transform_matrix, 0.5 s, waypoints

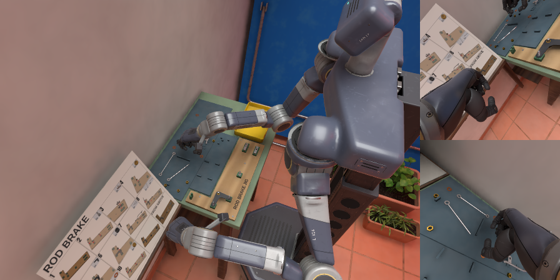R 513 51 46, -1 1 -100, 100 0 -1, 16, tips 17 25 107, 17 68 108, 6 44 74, -10 40 66, -21 39 59. L 362 398 65, 0 0 -100, -91 42 0, 8, tips 18 -30 106, 18 -64 108, 6 -43 74, -10 -40 66, -22 -39 60. Base. Camera 138 705 1005, 26 -59 -76, -92 -39 0
right matrix: 0.005 1.000 -0.009 0.513 1.000 -0.005 0.008 0.051 0.008 -0.010 -1.000 0.046; gripper: 0.016; thumb: 0.017 0.025 0.107; index: 0.017 0.068 0.108; middle: 0.006 0.044 0.074; ring: -0.010 0.040 0.066; little: -0.021 0.039 0.059
left matrix: -0.424 -0.906 -0.001 0.362 -0.906 0.424 -0.002 0.398 0.002 0.000 -1.000 0.065; gripper: 0.008; thumb: 0.018 -0.030 0.106; index: 0.018 -0.064 0.108; middle: 0.006 -0.043 0.074; ring: -0.010 -0.040 0.066; little: -0.022 -0.039 0.060
base: 0.000 0.000 0.000

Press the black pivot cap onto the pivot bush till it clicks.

right matrix: 0.576 0.817 -0.004 0.592 0.817 -0.576 -0.003 -0.001 -0.005 -0.002 -1.000 0.044; middle: 0.006 0.044 0.073; little: -0.021 0.039 0.058
left matrix: -0.424 -0.906 -0.001 0.362 -0.906 0.424 -0.002 0.399 0.002 0.000 -1.000 0.065; gripper: 0.009; index: 0.018 -0.063 0.108; middle: 0.006 -0.043 0.073; ring: -0.010 -0.040 0.065; little: -0.021 -0.039 0.059
